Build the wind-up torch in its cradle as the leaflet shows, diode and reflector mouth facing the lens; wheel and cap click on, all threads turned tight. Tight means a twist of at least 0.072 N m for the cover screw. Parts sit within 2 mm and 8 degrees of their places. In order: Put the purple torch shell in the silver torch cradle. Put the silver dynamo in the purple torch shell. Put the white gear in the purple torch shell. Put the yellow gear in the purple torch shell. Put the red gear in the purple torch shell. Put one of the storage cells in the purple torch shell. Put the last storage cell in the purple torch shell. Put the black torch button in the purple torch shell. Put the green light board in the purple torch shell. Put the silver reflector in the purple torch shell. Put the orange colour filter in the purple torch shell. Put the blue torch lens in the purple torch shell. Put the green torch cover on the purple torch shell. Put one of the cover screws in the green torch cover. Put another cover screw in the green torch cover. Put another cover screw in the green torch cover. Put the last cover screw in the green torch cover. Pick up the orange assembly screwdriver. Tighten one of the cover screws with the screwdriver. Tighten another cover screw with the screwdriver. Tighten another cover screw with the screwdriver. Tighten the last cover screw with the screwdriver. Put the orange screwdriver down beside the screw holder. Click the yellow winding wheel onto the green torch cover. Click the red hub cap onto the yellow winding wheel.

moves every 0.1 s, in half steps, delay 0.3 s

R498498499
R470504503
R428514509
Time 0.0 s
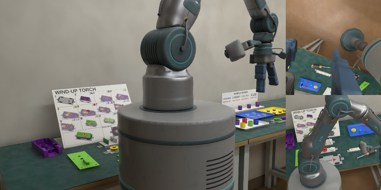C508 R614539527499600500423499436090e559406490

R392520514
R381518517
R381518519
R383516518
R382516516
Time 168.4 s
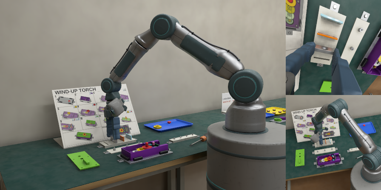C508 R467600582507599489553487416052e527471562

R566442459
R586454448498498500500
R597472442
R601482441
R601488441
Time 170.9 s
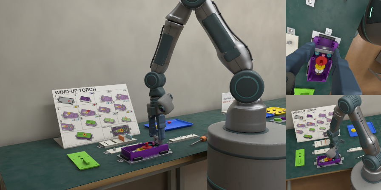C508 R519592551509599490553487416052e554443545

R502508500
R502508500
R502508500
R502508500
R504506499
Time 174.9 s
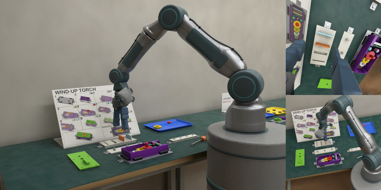C508 R476591588508599488554485417075e535463563

hold
hold
R502514500500500502490
R502532500
R504542499
R502536500500502500500
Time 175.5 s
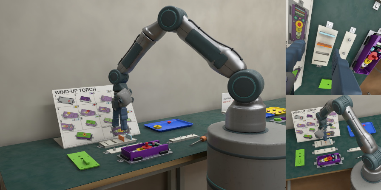C508 R476591588508599488554486417075e534464563

R504528499
R502520500
R502510500
R502502500
hold
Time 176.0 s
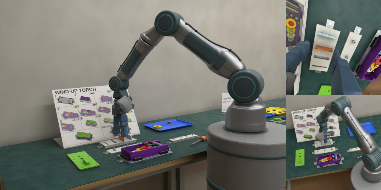C508 R476600588507599488553486416065e531468565

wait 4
R504496501
hold
hold
hold
R502498500500500500484
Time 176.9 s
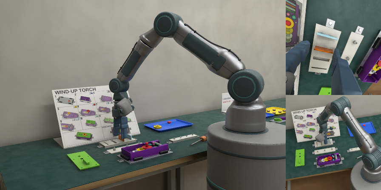C508 R476602588507599488553486416065e530469565

hold
hold
hold
R502494500
R502482500500500500495
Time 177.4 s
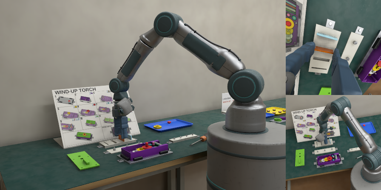C508 R476602588507599488553486416053e530469566

R502470500
R504462499
R507460496
R526454481
R550454461
R571460444498498500500
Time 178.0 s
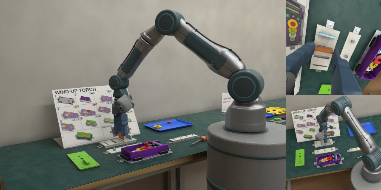C508 R476597588507599488553486416052e532467565

R581472437498498500500
R585484434
R587488434
R587492434
R587496434
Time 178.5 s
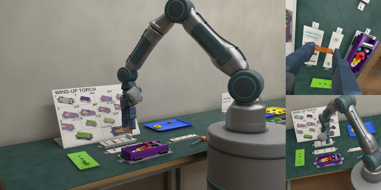C508 R488588578506599488554487417052e543454558

R587500434
R585504436500500498500
R573514445
R557520455
R533514476
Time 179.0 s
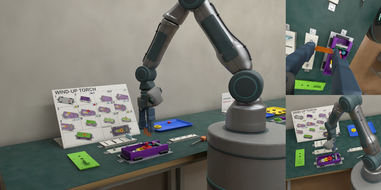C508 R510587561506599488554487417052e555444548

R514504490
hold
hold
hold
R502498501502502500500
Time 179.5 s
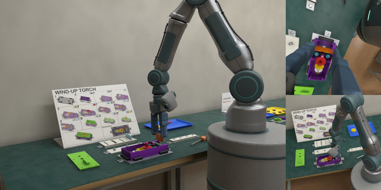C508 R522590552507599488554486417052e557441545

R502500501501502498500
R502504501
R502506500
R502508500
R502508500
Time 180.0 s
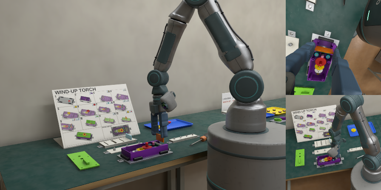C508 R522590553508599489553486416052e557442545

R502508500
R502508500
R502508500
R502510501
R502510501
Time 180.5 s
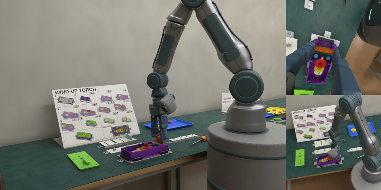C508 R522593553508599489553486416052e555443546

R502508500
R502508500
R502508500
hold
hold
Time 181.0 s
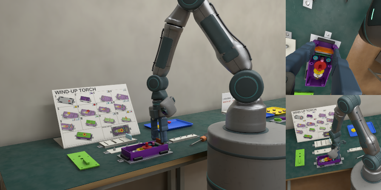C508 R522596553508599489553486416052e552445547

hold
R504498499500500500510
R504498499500500500504
hold
hold
hold
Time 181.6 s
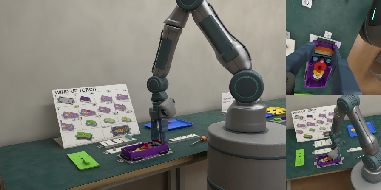C508 R522597553509599489553486416054e551445547

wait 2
R502496500
R502488500
R502476500
R504472499
hold
R502494500
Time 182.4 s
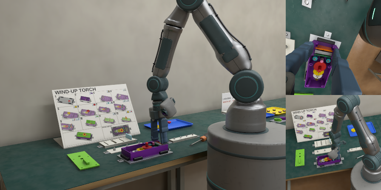C508 R522596553509599489553486416056e551445547

hold
hold
hold
R486482518500500502519
R468468539
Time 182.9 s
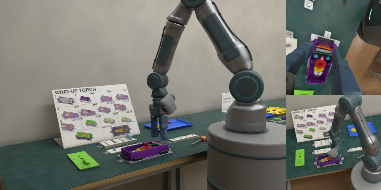C508 R522593553509599489553486416056e554443546

R449468562499500502500
R439478572
R432486578
R432488578
R432494578
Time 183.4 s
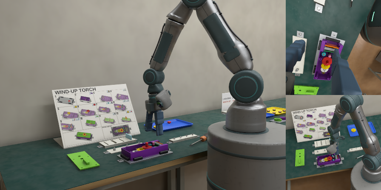C508 R516589559507599488553486416075e555443548

R432498578
R432502578
R436506575
R446516565
R458522549
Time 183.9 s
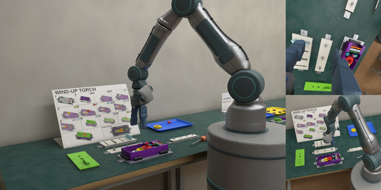C508 R498587579508599487553485416075e547451558

R477516526
hold
R502496500
hold
R502500500500500502490
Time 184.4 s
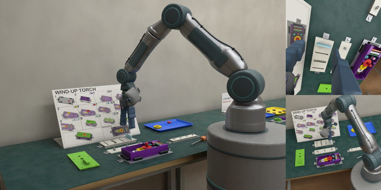C508 R484591594508599487553485416075e539461566

R502516500
R504532499
R504538499
R504534499
R504528499502498500500
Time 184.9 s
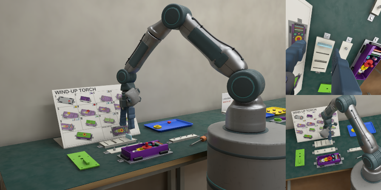C508 R484592594507599488553486416066e539461567

R502520500
R502510500
hold
hold
hold
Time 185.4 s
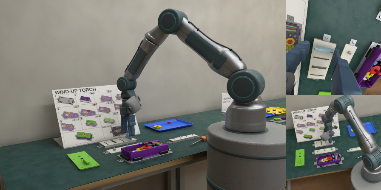C508 R484601594507599489554487417065e535466568

R502498500500500500484
hold
hold
R502496500
R502494500
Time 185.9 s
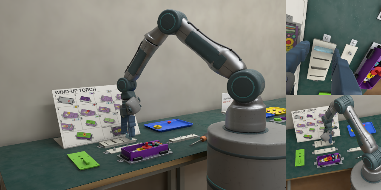C508 R485602594507599489554487417061e535466569

R502482500500500500495
R504470499
R504462499
R505460497
R522456480498500500500
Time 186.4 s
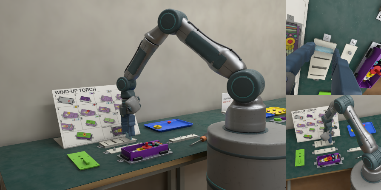C508 R484600594508599489554487417052e535466568

R543454457
R561460438
R569472428
R572484425498500500500
R572488425
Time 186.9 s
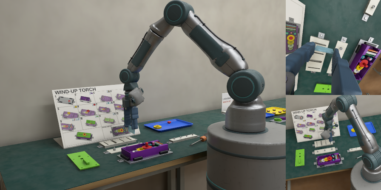C508 R490590588507599489554487417052e541458564

R575492426
R574496424
R572502425
R571506427
R561514438500500498500
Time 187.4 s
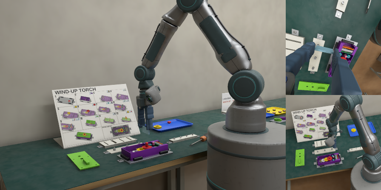C508 R508586569506599488554487417052e553446553

R548518451
R526514473
R512504491
hold
hold
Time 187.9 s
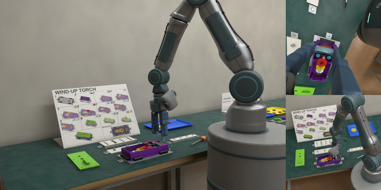C508 R523590554507599489554487417052e558441546

hold
R500498500502502500500
R500500500503502497500
R500504500
R502508500
R504510501
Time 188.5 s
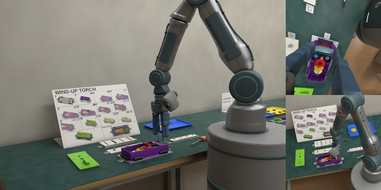C508 R523590554507599489553486417052e558441546

R504508501
R502508500
R502508500
R502508500
R502508500
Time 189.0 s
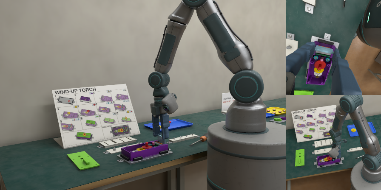C508 R523593554509599490553487416052e556443546

R502508500
R502508500
R502508500
R502508500
hold
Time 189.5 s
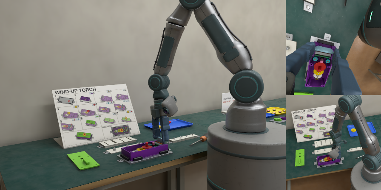C508 R523595554509599490553487416052e553444547

R504500499
hold
hold
hold
hold
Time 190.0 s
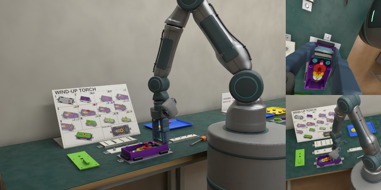C508 R523597554509599490553487416052e551445548

R502498500500500500510
R502498500500500500504
hold
hold
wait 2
R502494500
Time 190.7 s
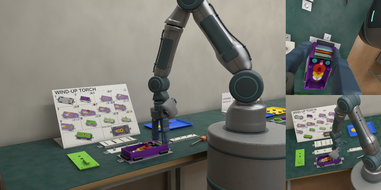C508 R523597554509599490553487416056e551445548

R504482499
R504470499
R504476499
hold
hold
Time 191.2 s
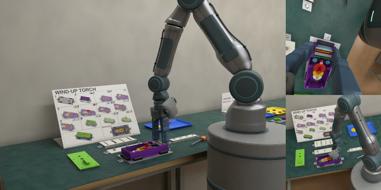C508 R523596554509599490553487416056e553444547

hold
hold
R502496500
hold
hold
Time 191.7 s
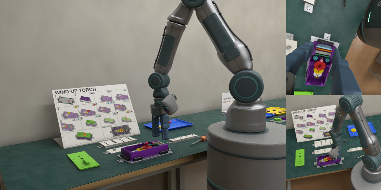C508 R523593554509599490553487416056e555443546

hold
R472488488498482500477
R439478478498462500500
R410478468498448500500
R401486464496442501500
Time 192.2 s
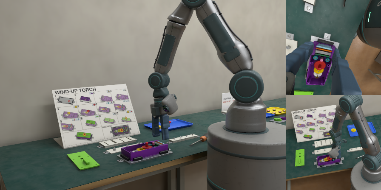C508 R523593554509599490553486417056e555443546

R394492462496440501500
R394494462498442500500
R394496460498442500500
R394498462498442500500
R394500462498442500500
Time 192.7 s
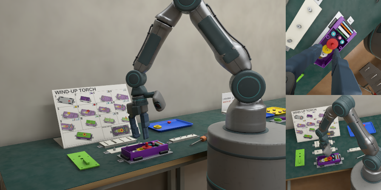C508 R499589545513599492586485451033e546447540

R395502464500444500500
R395504464500444500500
R395506464501444498500
R394508462501446498500
R396514463501448498500
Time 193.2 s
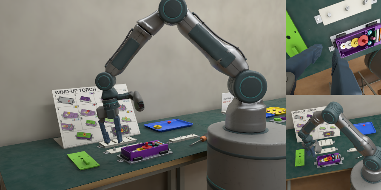C508 R471590535517599499599483500033e531459533

R410522470502452500500
R430526476502460500500
R460518487502476501500
hold
hold
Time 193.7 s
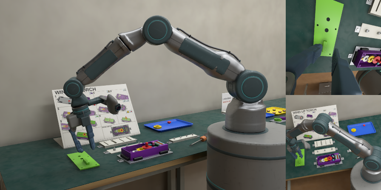C508 R446594526519598509588479543033e515478525

hold
hold
hold
R504514501500500500489
R509530502
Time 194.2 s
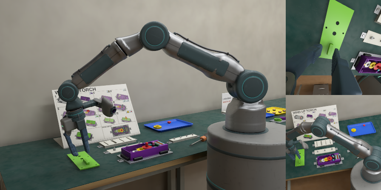C508 R442596525518598511585479549033e512483523

R511540503500502500500
R509536504
R504528501
R504520499
R502510500
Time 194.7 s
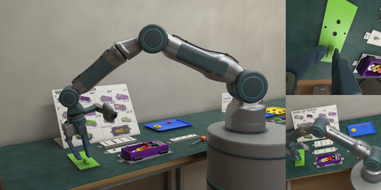C508 R443602526518598510585479548022e511485524

hold
hold
R502498500
R502498500500500500487
hold
hold
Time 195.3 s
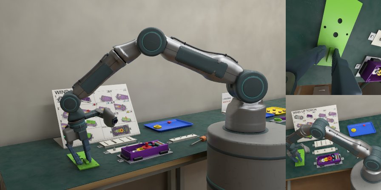C508 R443606526518598510585479548022e510488524

hold
R502494500498500500495
R502482500498500500495
R506466501500504502500
R522442505499526502500
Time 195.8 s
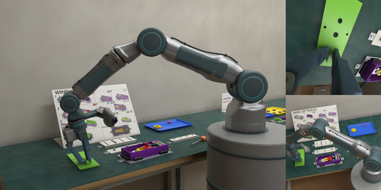C508 R443606526518598510585479548013e509488524

R543430508497550503500
R568430517495566503500
R586444522497572503500
R597460526496576501500
R601470527498576499500
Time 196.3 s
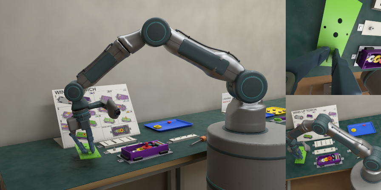C508 R448595527518598504594482528013e514479526

R604480528497576497500
R604486528497576497500
R604496528499578496500
R599504527501576496500
R584520523501568494500
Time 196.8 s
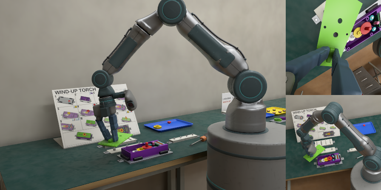C508 R473587534515598491591482463013e530459534

R562528518501556494500
R533522510501534496500
R513506503
hold
hold
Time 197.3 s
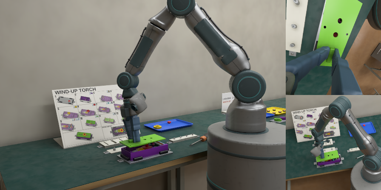C508 R493592540511598483554479419013e540451540

hold
R502498501498500499500
R502500500495500495500
R502502500
R502506500
R504506499
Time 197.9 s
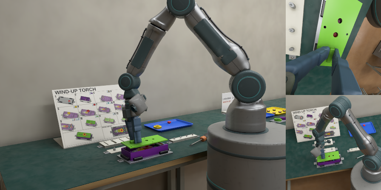C508 R494592540512598482553479418013e540451541

R504506499
R504506499
R502508500
R502506500
R502506500
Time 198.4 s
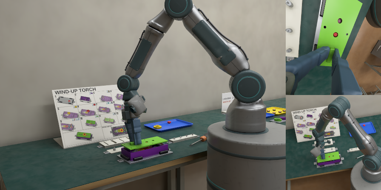C508 R493594540513597481552476418013e538453542

R502506501
R502508500
R502498500
hold
hold
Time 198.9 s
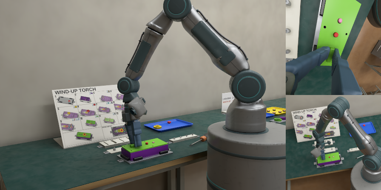C508 R494596540513597480552476418012e537454542

hold
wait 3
R502494500498500499500
R502492500495500497500
R500494502493500498500
R502498501
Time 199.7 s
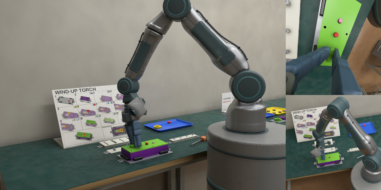C508 R493596540514597481552476418012e537454542

R502502501
R502504500
R502502500
hold
hold
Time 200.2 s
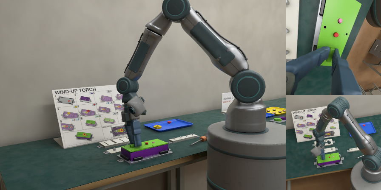C508 R493596540515596477552473419012e536455543

R502500500500500500510
R502500500500500500503
hold
R502498500
R502494500
R502480500
R504470499
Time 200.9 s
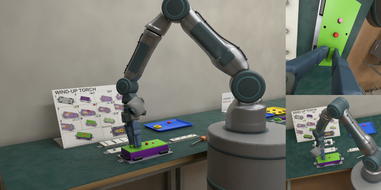C508 R493597540515596477551473419015e535456543

R504476499
hold
hold
hold
R518474516497516486500
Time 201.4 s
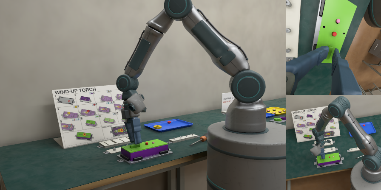C508 R494593540515596477551473419015e538453543

R535454535493534473500
R553452559493548461500
R566466570491552455500
R572478575491552453500
R572486575491550453500
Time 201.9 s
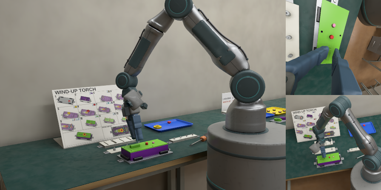C508 R496589543521594474540467414015e540453545

R572494575492548450500
R571498573492546450500
R569504572492544450500
R566508570490542451500
R564512571490538451500
